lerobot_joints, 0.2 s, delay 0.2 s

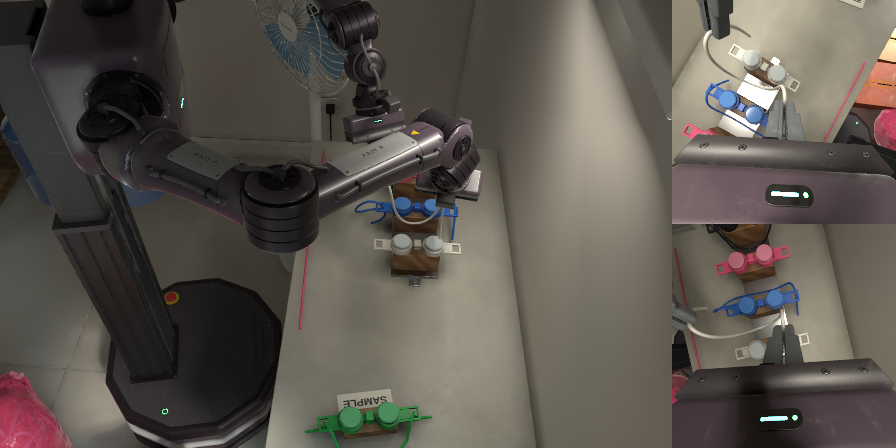R joints 100 45 -106 82 -55 23 64, 611 -170 205, 17 47 -87, 94 -35 0, 3. L joints 98 20 -102 95 -50 7 91, 502 -92 204, 11 -49 -86, -97 -23 1, 3. Torso joints 760. Base. Camera 304 -945 1057, 8 65 -76, 99 -13 -1
{"right_j1.pos": 99.8, "right_j2.pos": 45.0, "right_j3.pos": -106.4, "right_j4.pos": 81.5, "right_j5.pos": -54.7, "right_j6.pos": 23.2, "right_j7.pos": 64.2, "right_grip.pos": 3, "left_j1.pos": 98.1, "left_j2.pos": 20.1, "left_j3.pos": -101.9, "left_j4.pos": 94.9, "left_j5.pos": -49.8, "left_j6.pos": 7.1, "left_j7.pos": 91.5, "left_grip.pos": 3, "t1.pos": 759.7, "forward.pos": 0.0, "left.pos": 0.0, "turn_left.pos": 0.0}

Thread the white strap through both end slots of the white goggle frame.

{"right_j1.pos": 95.9, "right_j2.pos": 35.5, "right_j3.pos": -109.8, "right_j4.pos": 67.2, "right_j5.pos": -49.6, "right_j6.pos": 26.4, "right_j7.pos": 63.1, "right_grip.pos": 0, "left_j1.pos": 96.8, "left_j2.pos": 14.0, "left_j3.pos": -100.9, "left_j4.pos": 89.4, "left_j5.pos": -50.4, "left_j6.pos": 3.7, "left_j7.pos": 96.2, "left_grip.pos": 0, "t1.pos": 755.2, "forward.pos": 0.1, "left.pos": 0.1, "turn_left.pos": 0.0}
